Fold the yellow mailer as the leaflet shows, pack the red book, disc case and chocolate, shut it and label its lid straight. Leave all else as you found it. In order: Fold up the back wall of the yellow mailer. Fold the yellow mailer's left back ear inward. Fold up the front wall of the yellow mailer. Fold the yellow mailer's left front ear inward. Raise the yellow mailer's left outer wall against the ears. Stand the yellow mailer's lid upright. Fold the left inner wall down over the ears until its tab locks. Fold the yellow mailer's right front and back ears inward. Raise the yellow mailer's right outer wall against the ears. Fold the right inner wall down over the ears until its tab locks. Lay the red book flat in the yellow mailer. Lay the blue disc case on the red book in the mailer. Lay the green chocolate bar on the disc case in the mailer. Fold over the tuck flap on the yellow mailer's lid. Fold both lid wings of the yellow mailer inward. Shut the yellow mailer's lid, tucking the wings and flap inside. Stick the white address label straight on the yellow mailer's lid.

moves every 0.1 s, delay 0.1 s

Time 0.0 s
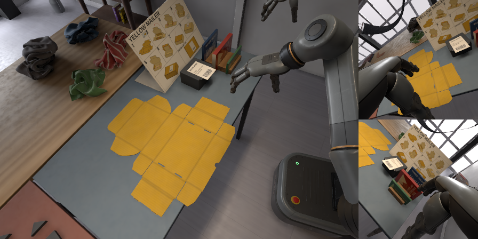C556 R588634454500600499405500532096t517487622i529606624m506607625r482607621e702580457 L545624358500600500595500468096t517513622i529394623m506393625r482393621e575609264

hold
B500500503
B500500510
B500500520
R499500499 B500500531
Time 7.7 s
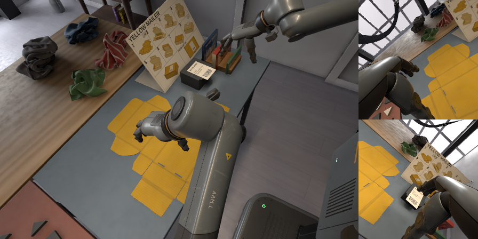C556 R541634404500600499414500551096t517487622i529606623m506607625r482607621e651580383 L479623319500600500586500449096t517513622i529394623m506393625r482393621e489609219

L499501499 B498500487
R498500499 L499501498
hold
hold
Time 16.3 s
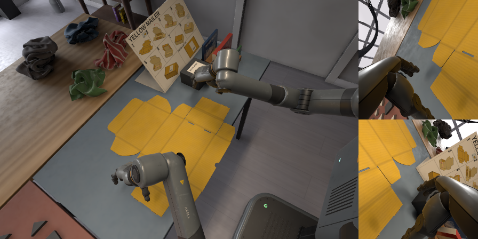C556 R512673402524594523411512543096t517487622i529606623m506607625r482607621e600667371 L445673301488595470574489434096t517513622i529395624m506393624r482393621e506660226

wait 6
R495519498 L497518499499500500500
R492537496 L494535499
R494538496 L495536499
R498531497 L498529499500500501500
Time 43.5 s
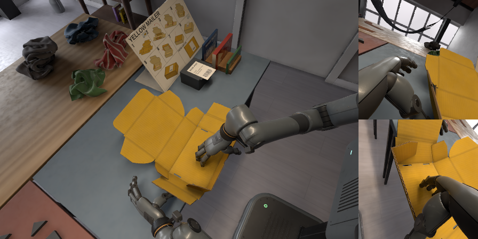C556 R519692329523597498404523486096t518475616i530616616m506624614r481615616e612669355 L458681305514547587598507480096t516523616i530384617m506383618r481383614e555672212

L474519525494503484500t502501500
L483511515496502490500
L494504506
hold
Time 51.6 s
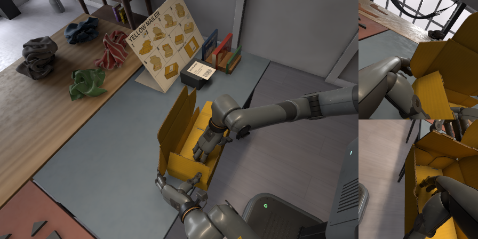C556 R515691335527596511419528449096t520476617i530617616m506618616r481613617e604663363 L482671309516550585599489488096t515519618i530387619m506391624r482394621e569673215

L501503509491486505500e509502513
L501506509490487506500e507501513
L500508508491487508500e506500508
L500510508493489511500e506500503
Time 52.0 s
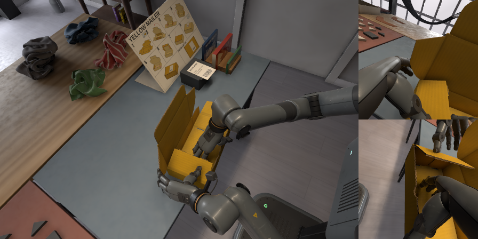C556 R515691335527596511419528449096t520476617i530617616m506618616r481613617e604663363 L482672311496562579599494510096t517519618i530387619m506391624r482394621e572674220

L501508507495493510500t499500500m500495497r499492496e505500501
L500505506498497505500e503500500
hold
L499503503
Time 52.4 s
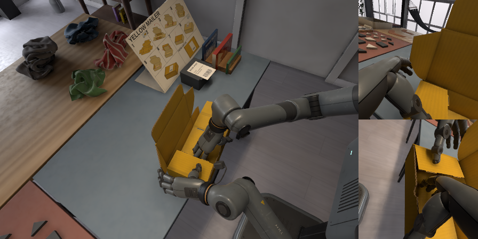C556 R515691335527596511419528449096t519476617i530617616m506619616r481614617e604663363 L481674313480565573597506522096t517520618i530386619m506388622r482389618e573674221

Li500500501m500502501r500502501
Rt497502501i500499500 L499505502500497498500t499491503i500505502m500508503r501508504e500500502
L498507500501492494500t500485504i499508503m500509503e498501504
L497508498501489491500t500485504i500509503m500507502e495501505
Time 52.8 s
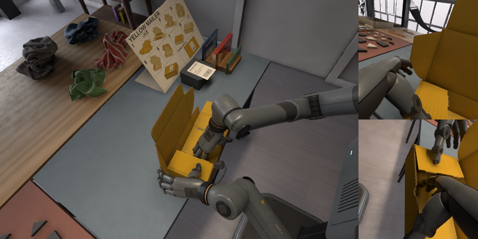C556 R515691335527596511419528449096t520476617i530617616m506619616r481614617e604663363 L481675313479565573597504524096t517519618i530386619m506389622r482389619e573674221

L497508497502488490500t499486503i500507502m500505501e493501504
R502504501 L498507498502491490500t499489503i500505502m500503501r500501500e489501500
R502493501 L500506499501497491500t498491502i500504501m500503501r500502500e484501494
R501482501t498502501i500500501 L502506500500501491500t498485504i500508504m500507500r500503500e481499489
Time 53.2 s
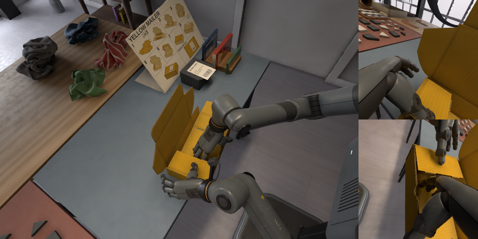C556 R516691336528596511419529449096t519477618i530616616m506620616r481614617e604663363 L481677312478565572592489538093t519506622i529396622m506397625r482395621e570674222

R499474499t499502501i500499501m500498501 L504505500500503491500t498485504i500508504e480498488
R500481499t500497498i500502499m500499501r500498501 L504503500500502494500t498486503i500508503m500505500e487498492
Rt500503500i500497502m500496503r500496502 Lt497511498i500497500m500495500r500501500e495499497
Rt500505502i500498502m500496503 Lt497517496
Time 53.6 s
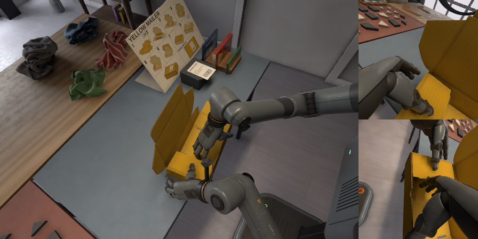C556 R516682336531594511421532448096t517478618i530616617m506618617r481614617e600661364 L483679312488567574590477536074t519495626i528404626m506404625r482397621e563674218

Rt500502500m500495503 Lt496520494i501493498
R500500500t500501500i500497502m500495503 L500500500500500500500t497514495
Rt500499499i500496503 Li500499500m500499500
Rt500502501
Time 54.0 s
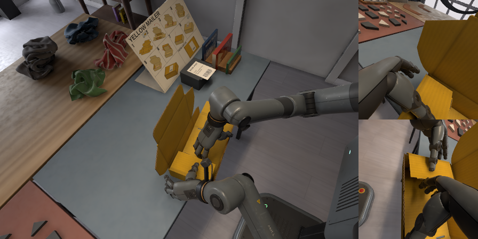C556 R516682336531594511421532448096t517481618i530614619m506613621r482611619e600661364 L483679312489567573590476536096t517513622i529398625m506398625r482398621e563674218

Rt500510504i500495502m500497501 Lt498500500
Rt500525506i499488503m500493501 Lt498498501
Rt500500501i500500499m500501500 Lt498496502
R500498501500499502500t500493498i500504499 L501501501500501500500t499495502
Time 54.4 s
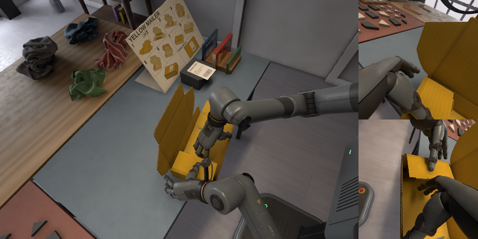C556 R516682336531594511421532448096t517490622i529606622m506608623r482611619e600661364 L483679312489567573590476536096t516516620i529398625m506398625r482398621e563674218

R498493504498497507500t500487496 L503502500500502499500t499493502
R497488507496495511500t500495498 L505503499500504498500t499493502
R498487508496494513500 L505503500501504498500t499494502
R498487508496494513500 L504502500501504497500t498496501
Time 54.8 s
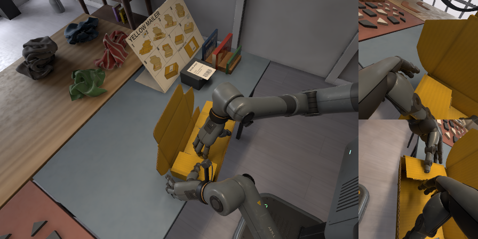C556 R515679337522597510421523443096t516483620i530610621m506611623r482611619e602661365 L485679312493567574591474533096t517511622i529398625m506398625r482398621e563673217

R498486509496495513500 L503502499500504497500t498497501
R498487508496494513500 L503503499500504497500
R498488508496494513500 L503503500500504497500
R496490506495494513500 L503502500500503498500
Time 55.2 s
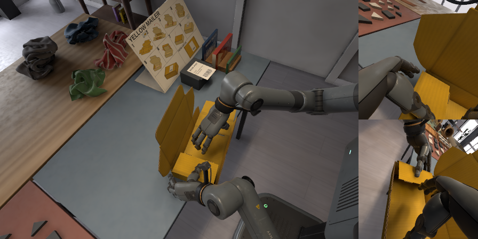C556 R514674340504600505423506437096t516483620i530610621m506611623r482611619e609662366 L486680312499566575591470528094t518508623i529398625m506398625r482398621e562673215

R492498501493491510500 L502501500500502499500t497499500
R488506497490488509500 Lt497500500
R486509496489487508500 L499501500
R485509496489487508500 Lt497501500
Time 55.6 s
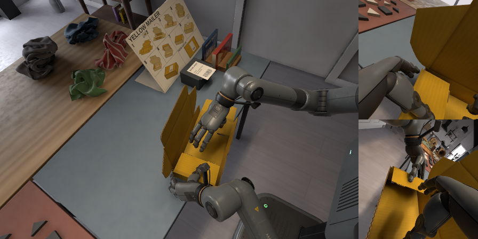C556 R510672341484598491434483427096t516483620i530610621m506611623r482611619e612663365 L488680312504566575591467524093t517507624i529398625m506398625r482398621e562673215

R485509495489487508500
R486509496490487508500
R486509496490487509500 L500501500500501501500
R488508496490488507500 Lt498500500
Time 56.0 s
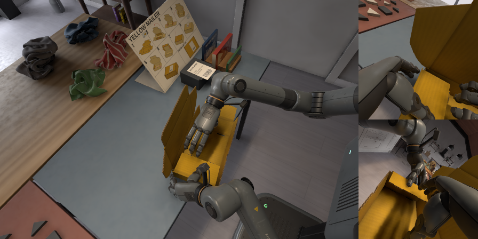C556 R503676338477593471453463420096t516483620i530610621m506611623r482611619e607663364 L487680312504566575591467524094t517509623i529398625m506398625r482398621e562673215

R493504497495493504500
hold
hold
hold
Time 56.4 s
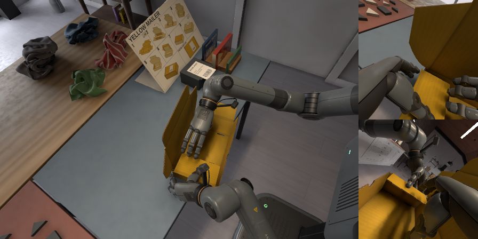C556 R499677336474588460466453419096t516483620i530610621m506611623r482611619e602662363 L487680312505566575591467523095t516510623i529398625m506398625r482398621e562673214

hold
Lt498499500
R500500500499500500500
R503503499495499502500
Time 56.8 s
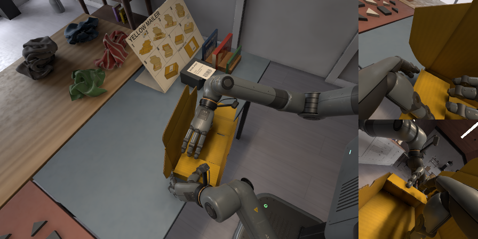C556 R499677336474588461465453419096t516483620i530610621m506611623r482611619e603663363 L487680312505566575592467523095t517509623i529398625m506398625r482398621e562673214

R506507498488497505500
R508509497484495507500
R509510497483495508500
R507513497485496507500
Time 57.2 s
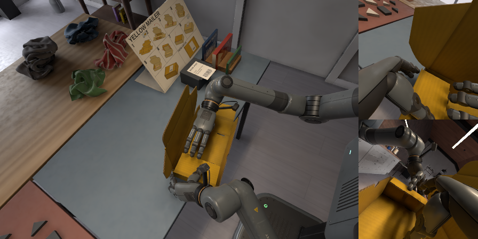C556 R502680335471579446472439426096t516483620i530610621m506611623r482611619e604665359 L487680312505566575592467523095t517509623i529398625m506398625r482398621e562673214

R505518499489497505500
R503515500493498503500 L505501499501501500500t499499500
L512501498502502500500
Rt502496499 L515501498502502501500
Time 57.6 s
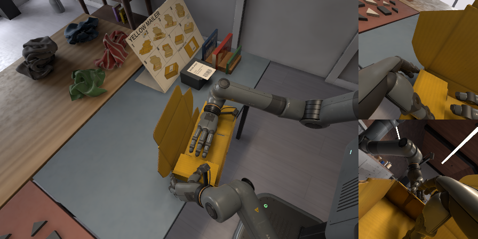C556 R504683335467566433481425436096t516486621i530610621m506611623r482611619e604666356 L488680311505565576592467522094t517508623i529397624m506398625r482398621e562673214

Rt503495498 L516501498502502501500
Rt503494498 L512501500502502500500i500504501
Rt503493497
Rt503493497 Li499506502
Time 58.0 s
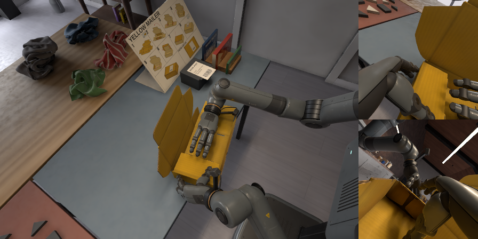C556 R504683335467567433481426435096t515487621i530610621m506611623r482611619e604666357 L495680310506563577592467520095t517508623i529394623m506398625r482398621e568672210

Rt503492497 Li499507502
Lt498500500
R498510496501500498500t503492498 L501503501500502505500t498499500i499508503
R496512492507500495500t504491498 L502506501500503511500
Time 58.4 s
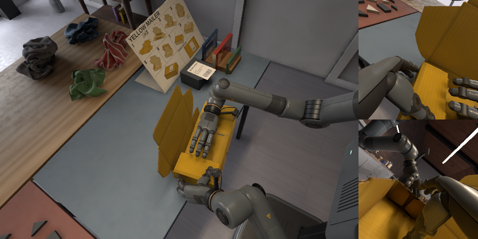C556 R504683335468568434481427435096t516486620i530610621m506611623r482611619e604666357 L495680310506563578593467519095t517508623i529395624m506398625r482398621e568672210

R496514490511501494500t503491497 L502507500501504513500i499508503e508494484
R496515491512502494500t503490496 L502506500502505511500t496499499
R496516492513502493500 L501505500501505507500t494499499i499509503
R497517494514501493500
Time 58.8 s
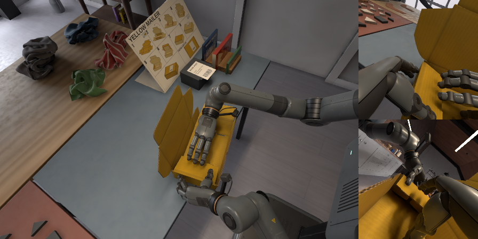C556 R502686331473582450474444422096t517484620i530610621m506611623r482611619e604665358 L495682309499562578597483515093t520507623i529397624m506398625r482398621e572670205

R499515497509501495500 L499500501500503496500t493498500i499508502
R500512500503501498500 L498497501501505488500t494496501
Rt504492496m500499500 L497495500501507485500i499509502
R501510502499501499500 L497494500501508484500t499499501r500499500
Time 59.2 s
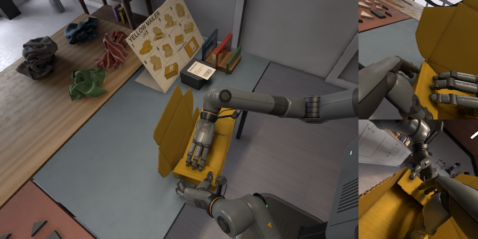C556 R502688330477590462471457415096t517483620i530610621m506612622r482611619e603664360 L494682308508561579596473511090t514505623i529398625m506398625r482398621e568669203

L496495500501511488500t502504500
R501510501500501498500m500498501 L496498498502515494500t503505500
L496499496503517497500i499506502
R500510500500501499500 L496500495504518497500
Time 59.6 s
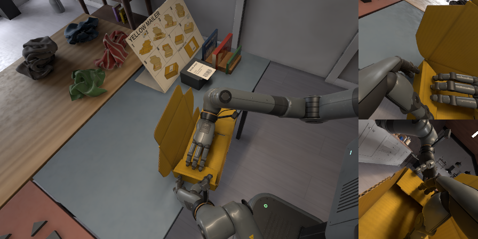C556 R502688330478590463470458414096t517482619i530610621m506612622r482611619e603664360 L493680306530557577591460494093t516508623i528399625m506398625r482397621e557667199

R500510501501501499500 L495501495504518499500i499505502
R500510501501501498500t503492497 L496501496503517502500
Rt503491497 L497502498503514506500
R501510502500501498500t502490496m500498501 L497504499503511511500i500502500
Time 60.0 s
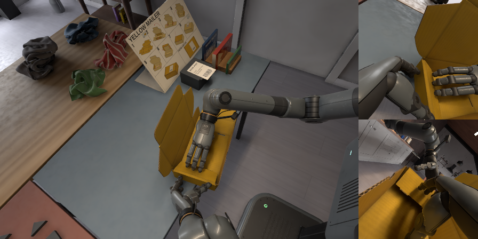C556 R501689329479591465470460413096t517480618i530610621m506611622r482611619e603664360 L492680303548554570587462470092t516508623i528402626m506398625r482397621e548661192

R501510502501501498500 L499505500503507513500i500500499
R501509502501501499500 L500506501503503514500i500497499
R501509502502501499500t501495497 L502506503503497513500i501495498
R501508501502501498500t501497498 L503506505504491511500i501493498
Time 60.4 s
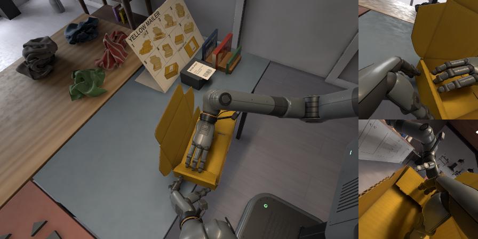C556 R501689329479592467469462413096t518476617i530610621m506611622r482611619e603664360 L491683302541560569591481462090t516508623i528406627m506398625r482397621e550660189

R500509500506501496500 L502504504503492508500i501492497
R498510498512501494500t501498499 L499501502i501491497
R498508494515502493500t501497498m500499501e493498500 Li501491496
R499503490516502493500m500501500 Li501490496
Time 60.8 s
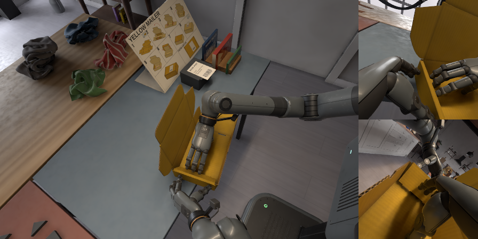C556 R502691330484597479466475409096t518475616i530611621m506610623r482611619e601663361 L492684304529561574595491470093t516509623i528402626m506398625r482397621e560663192

R500499486513501495500t499505502 Lt501500500i501490495
R499498485509501497500t498506502 Li501491495
R497499484505500498500t499506503i500504498m500503499 Lt502499501i501491496
R495500483i501506497m500505498r500501500 Lt503498501i501494496
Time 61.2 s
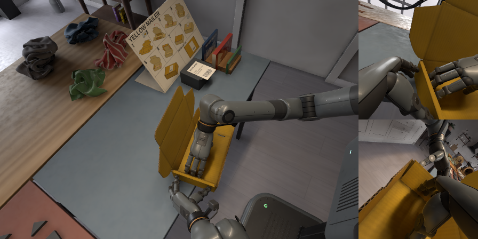C556 R501690326490599495463491408096t517481619i529605623m506606624r482609619e598662361 L491684303529561573595491470096t515511622i529394623m506398625r482397621e560663192

R495501485i501508497m500508498 L501501504i500497498
R497501488i501510496m500512497r500504499 Lt505497501i500499500
Ri501511496m500514497 Li500501501
Ri501512495m500516496r499505499 Li500503502
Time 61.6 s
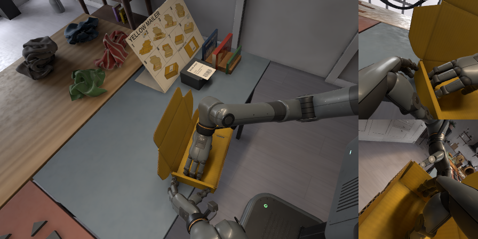C556 R500690324490599495463492408096t517483620i529604623m506602624r482608620e597662360 L491684302529562573595491470096t514510622i529391621m506398625r482397621e560663191

Ri501513495m500517496r499506498 Lt506496502i499505503
Ri501514494m500518495 Li499506503
Ri501514494m500519494r499506498 Lt507495502i499507503
R499502491t500497498i502517492m500521492r499508496 Li499507503
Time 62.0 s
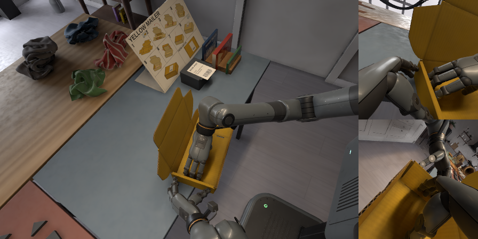C556 R501690324490599496462492408096t517483620i529606622m506606624r482610619e597662360 L490684302529562573595491471096t514511622i529392623m506398625r482397621e560663191

R500503494501498499500t500491496i503523487m500526487r499512493 Lt508494502i499508503
R500505496t500489495i503525484m500526486r499511493 Li499509503
R501505496502498499500i503523483m500526484r499511493 Lt509493503i499510503
R501504496502499499500i502520485m500523485r499510492 Lt510492503i499510503
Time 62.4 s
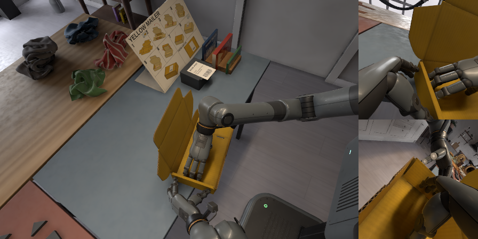C556 R501692326491599496463493407096t517474616i530617616m506618618r481620613e598662361 L490684301528562573595491471096t514512622i529394623m506398625r482397621e560663191

R501504496502499499500m500520486 Lt510491503i499510503
R501504497m500516489r500504496 Lt511490503i499511503
R501505497502498499500i501511493m500513492r500499500 Lt511489503i499512503
Ri501508495m500511494r501494504
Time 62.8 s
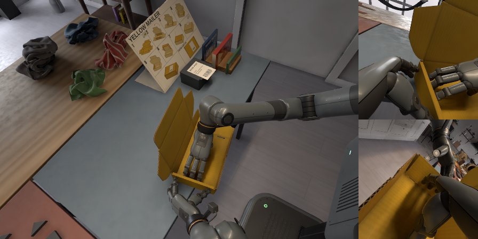C556 R502694328491600498463495407096t517472615i531627609m506628610r480628607e599662361 L490684301528562574595492471096t515512622i529394624m506398625r482397621e560663191

R499502491t500501500i501506497m500509496r501494505 Lt511488504i499513504
R497501487i500504498m500507497r501495504 Lt511487504i499514504
R496500485t499500500i500503500m500506499 Lt512486504
R495500483t500499500i500503499m500505499 Lt512486504i498515504
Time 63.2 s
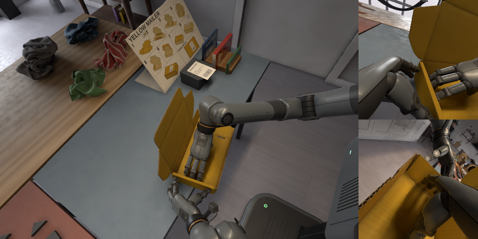C556 R502693328491600497463494407096t517472615i531625611m506627612r480622612e598662361 L490684301528562573595492470096t515512622i529395624m506398625r482397621e560662191

R495500482i500504498m500506499 Lt512485504
R495501483i501505496m500507498 Li498515503
R496502485t500499499 Lt513484504i498516503
hold
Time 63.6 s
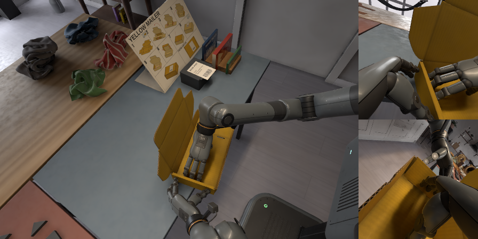C556 R501692326490599496463493407096t517473616i530618616m506619617r481621612e598662361 L490684301528562573595492470096t515511622i529395624m506398625r482397621e560662190

Lt513484504i498518504
Ri501510494m500513494 Lt513483504
Rm500514494 Li498519504
R497504488504499497500i501511494 Lt514482504i498520504
Ri501511493m500515493
Lt514481505i498521505
R496503488i501512493m500516493
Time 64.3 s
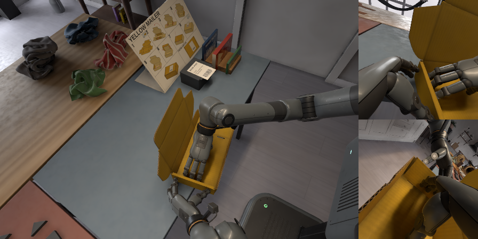C556 R501692325490599496463492408096t517472615i530618615m506618617r481621612e598662361 L490684301528562573595492470096t516511622i529395624m506398625r482397621e560662190

R496501488 L505503510t514481504i498522504
R497499488i501512493m500516492 L505504510
R497497487 L506505511t514481504
R497496487 L506505511t512480504
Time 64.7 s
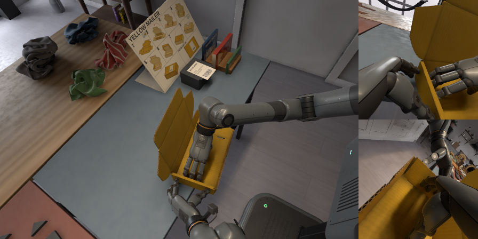C556 R501692325491600497462494408096t517472615i530619616m506619618r481621612e597662361 L490684301528562574595492470095t518511623i528401626m506398625r482397621e560662190

Rm500517491 Li498516502
Ri501513492 Lt511479504i498515502
Rm500518490 Li499514502
Ri502513491 Lt510479504
Rm500519489 Lt510479504i499513503
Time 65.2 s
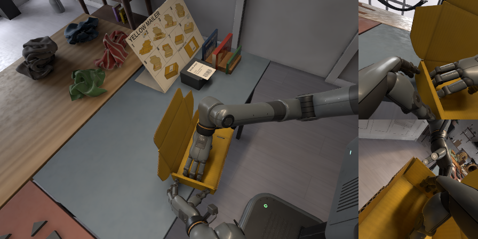C556 R501691325492600499462496408096t517472615i530619616m506618618r481621612e597662361 L490684300528561574595492470095t519510623i528400625m506398625r482397621e560662190

Ri502514491 Lt510478504
R496499490501500500500m500520489 L503504513500502499500t509478504
R494499493500504500500 L497503516500505499500i499512502
R493499496500506500500m500520488 L493503518500508498500t508480504i499511502
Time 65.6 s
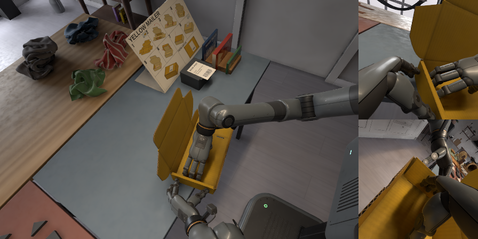C556 R501691326492600499460496408096t517472615i531620615m506619617r481621612e597662361 L489685301530562573595492468092t519508624i528401626m506398625r482397621e559662190

R493499498501507500500m500519489 L492502518500510498500i499510502
R493500499501508500500 L492501518500510499500t507484502i499507501
R493500500500509500500 L493500517500510499500t507487502
R494499499500507500500 L496499514501508501500t506489502i500504500
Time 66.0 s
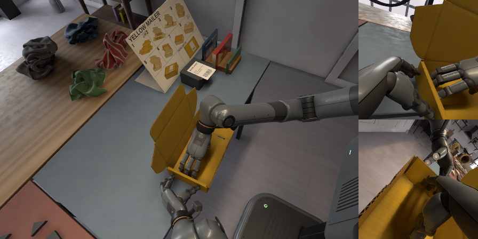C556 R499692329492600500449496414096t517472615i531623613m506625615r481621612e598662360 L483684305539562568590492456085t519503625i528404626m506398625r482397621e545659190

R495499497i501508494m500513492 L501497510504505506500t505492502i500503500
Ri501507495m500511493 L506495506506502511500t504494501i500500499
Ri501506496m500510494 L508494504508500513500t504496501i500497499
Ri500504497m500509495 L508493506508502512500t503498500i501494497
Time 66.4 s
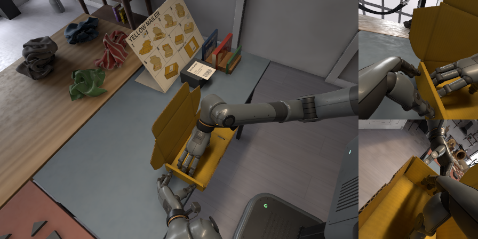C556 R498692330491600500445495417096t517472614i531625612m506627613r481621612e599663360 L482683306536563569587504451081t520500626i528406627m506398625r482397621e541657190

Ri500503498m500507497 L506491509507506510500t502500500i501492497
Ri500502498m500507497 L506491511505509508500t502503499i501492496
Ri500501500m500506498 L506493513502510505500t502505499i501494498
R499502492i500500501m500506498 L507497512500510501500t502507498i500498499
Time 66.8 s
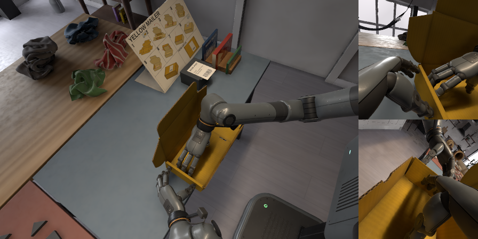C556 R498691330490599499444493417096t517472615i531625611m506625614r481621612e600663360 L482681307532563571582519446084t518499625i529399624m506398625r482397621e541655187

Ri500499501m500506497 L508500510499507499500t503508498i500499500
Ri500499500m500508497 L507503508498504497500t503509498
Ri500499500 L508505507498503496500t503508498i500500501
Ri500499501 L507504506498502497500t504506499
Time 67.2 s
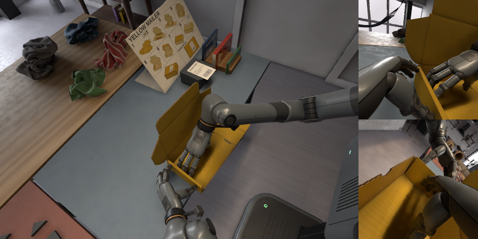C556 R498692330490600498444493417096t517472614i531623613m506620617r481620612e600663360 L482681308538564567579515441095t517508623i529395623m506398625r482397621e535652187

Ri500498501
Ri500497502m500510495 L505505505
Ri500498501
Lt503501500i499504502
Rm500510494 L504502504501501500500i499505502
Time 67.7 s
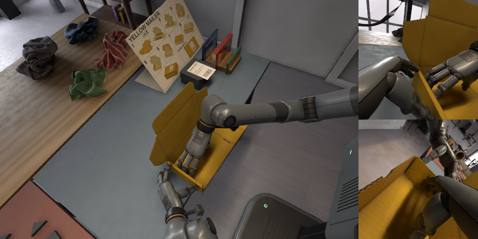C556 R498692330491600499444494417096t517472614i531620615m506620617r481621612e599663360 L483681308538564567579515441096t517511623i529394623m506398625r482397621e535652187

L504496504506499505500t503500500i499506502
Rm500511494 L504493504507499507500
L503495504503503504500
Rm500508496 L503498506499506500500t503496501i500501500
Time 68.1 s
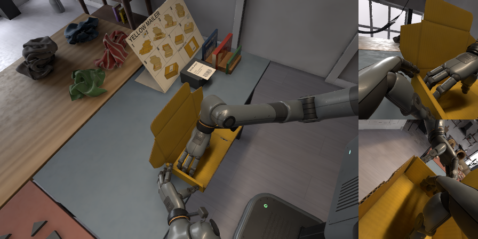C556 R498692329491600500445495417096t517472614i531620615m506623615r481621612e599663360 L483680308532562572579524444096t517513622i529399625m506398625r482397621e538653186

L503502506497504497500i500498500
Rm500507496 L504505504496501494500t503494502
L504507503495500493500t503493502
Rm500507497 L504508503495501494500t504492502i500499500m500501500
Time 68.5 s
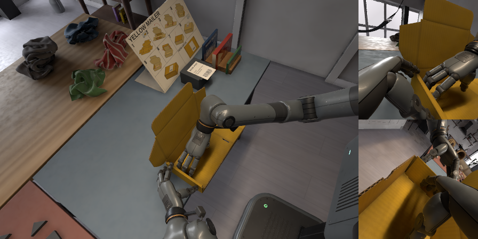C556 R498692330492600500444495417096t517472614i531620615m506622615r481621612e599663360 L483680309537564568577520440096t516512622i529398625m506396624r482397621e534651186

Lt504491502
Li500502501m500503501
Lt505493502i500504501m500504501
Lt505494501m500505501
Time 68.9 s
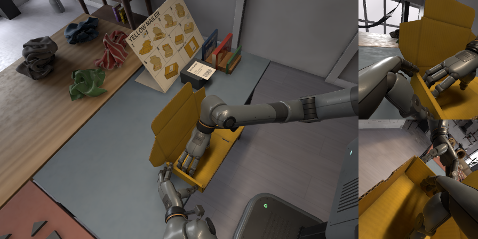C556 R498692329492600500444495417096t517472614i531620615m506621616r481621612e599663360 L483680309539564566577517439096t516509623i529395624m506395624r482397621e533651187

R501499499501499500500 L503508504497500496500t505495501i500505501
R507496504501501499500 L503508504i499505502m500505501
R511486505501502499500 Lt504496501i499506502m500505501
R509469503m500504498
